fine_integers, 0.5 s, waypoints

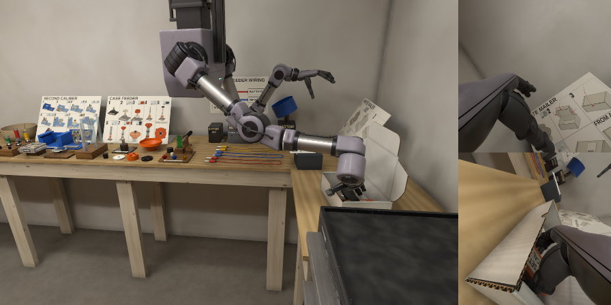R 654 -248 22, 45 12 -88, -27 96 0, 64, tips 15 7 124, 24 86 125, 5 87 125, -11 40 66, -27 38 59. L 529 293 337, 65 4 -76, -76 -5 -65, 96, tips 15 12 123, 26 -104 125, 5 -101 126, -15 -98 123, -38 -95 107. Base. Camera 486 -1177 535, -27 90 -35, 96 28 -2
65351,-24800,2186,-3567,26302,860,6444,1499,680,12439,2404,8590,12536,500,8659,12549,-1133,4026,6558,-2709,3782,5943,52877,29280,33702,-18637,17379,-6473,9600,1503,1227,12298,2572,-10355,12507,500,-10091,12561,-1536,-9838,12349,-3825,-9531,10653,0,0,0

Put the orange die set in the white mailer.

65340,-24807,3600,-3572,26299,841,6430,1472,624,12443,2398,8628,12539,500,8654,12549,-1157,4030,6486,-2736,3776,5952,52865,29279,33706,-18640,17376,-6474,8569,1507,-318,12640,2553,-9765,12643,500,-10086,12579,-1574,-9724,12172,-3805,-9595,10682,4,-1,0
